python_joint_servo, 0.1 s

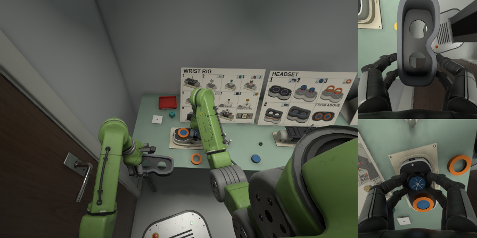R joints 5 -9 46 72 127 139 -28, 484 -234 65, 0 0 -100, -86 52 0, 40, tips 19 -28 146, 18 28 146, -18 28 147, -18 -28 147. L joints -19 -40 82 67 64 -139 56, 381 45 119, -6 -17 -98, -94 33 0, 75, tips 19 44 146, 18 -46 146, -18 -42 146, -18 41 146. Torso joints 746. Base. Head -17 54. Camera 102 -22 783, 56 -17 -81, -30 -95 0
right.servo_j([0.091, -0.160, 0.808, 1.249, 2.209, 2.432, -0.483])
right.gripper.move(0.040)
right.move_thumb(0.019, -0.028, 0.146)
right.move_index(0.018, 0.028, 0.146)
right.move_middle(-0.018, 0.028, 0.147)
right.move_ring(-0.018, -0.028, 0.147)
left.servo_j([-0.338, -0.695, 1.433, 1.162, 1.111, -2.423, 0.982])
left.gripper.move(0.075)
left.move_thumb(0.019, 0.044, 0.146)
left.move_index(0.018, -0.046, 0.146)
left.move_middle(-0.018, -0.042, 0.146)
left.move_ring(-0.018, 0.041, 0.146)
torso.move(0.746)
base.move(0.000, 0.000, 0.000)
head.move(-0.301, 0.948)

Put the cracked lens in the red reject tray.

right.servo_j([0.090, -0.163, 0.807, 1.252, 2.210, 2.430, -0.480])
right.gripper.move(0.037)
right.move_thumb(0.019, -0.025, 0.146)
right.move_index(0.018, 0.025, 0.146)
right.move_middle(-0.018, 0.023, 0.146)
right.move_ring(-0.018, -0.023, 0.146)
left.servo_j([-0.338, -0.696, 1.433, 1.161, 1.112, -2.423, 0.982])
left.gripper.move(0.060)
left.move_thumb(0.018, 0.012, 0.139)
left.move_index(0.020, 0.005, 0.130)
left.move_middle(-0.016, 0.007, 0.128)
left.move_ring(-0.016, -0.009, 0.129)
